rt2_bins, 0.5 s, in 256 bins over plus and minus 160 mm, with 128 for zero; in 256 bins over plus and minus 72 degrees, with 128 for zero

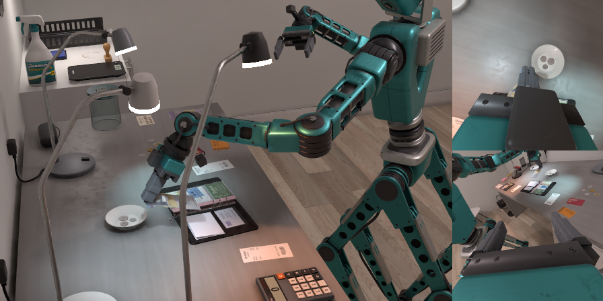R 432 -93 254, -18 92 -34, 98 14 -15, 94. L 450 682 109, 36 42 -83, 77 -64 1, 2. Camera -439 1765 905, 47 -77 -44, -86 -51 -3

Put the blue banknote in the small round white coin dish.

0 128 128 128 128 128 128 0 200 149 106 136 116 131 242
